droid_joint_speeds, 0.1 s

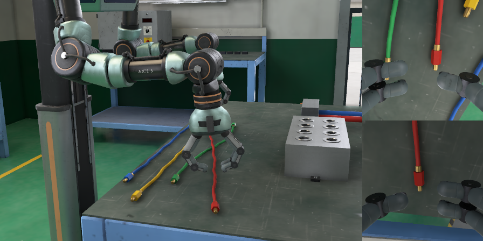R joints 13 22 82 23 -90 -18, 503 -384 910, 9 2 -100, 96 26 9, 29, tips 0 -24 130, 12 23 131, -12 23 131. L joints -17 8 118 8 -95 18, 348 261 912, 10 -1 -99, -96 -25 -9, 29, tips 0 23 130, 12 -23 131, -12 -23 131. Torso joints 880. Base. Camera 712 -1269 1256, -30 92 -24, 95 30 -2

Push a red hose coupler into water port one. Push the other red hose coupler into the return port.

[0.25, -0.10, -0.51, -0.18, -0.01, -0.12, 0.77, 0.000, 0.000, 0.000, 0.000, 0.000, 0.000, 0.000, 0.000, 0.000, 0.06, -0.16, -0.26, -0.19, -0.05, 0.06, 0.77, 0.000, 0.000, 0.000, 0.000, 0.000, 0.000, 0.000, 0.000, 0.000, 0.000, 0.000, 0.000, 0.00]
